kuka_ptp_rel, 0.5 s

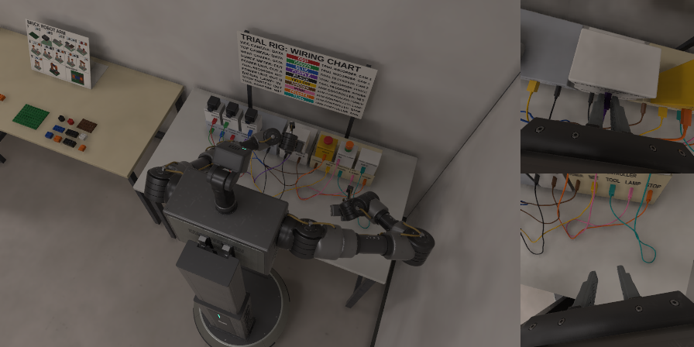R joints 59 70 -87 131 -54 -35 112, 389 -342 213, 34 16 -93, 42 -91 0, 36. L joints 49 -6 -52 58 -38 -71 88, 648 -38 174, 49 0 -87, -1 -100 0, 12. Torso joints 928. Base. Camera -399 -306 1874, 44 19 -88, 37 -93 -1

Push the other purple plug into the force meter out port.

R: PTP_REL {A1 -0.10, A2 0.31, A3 -0.06, A4 0.74, A5 0.05, A6 -0.49, A7 0.22}
L: PTP_REL {A1 -1.79, A2 0.82, A3 0.65, A4 4.31, A5 -1.25, A6 -2.79, A7 1.17}
L: GRIP(0.0)
SET_base({forward 0.5, left 0.0, turn_left -0.01})
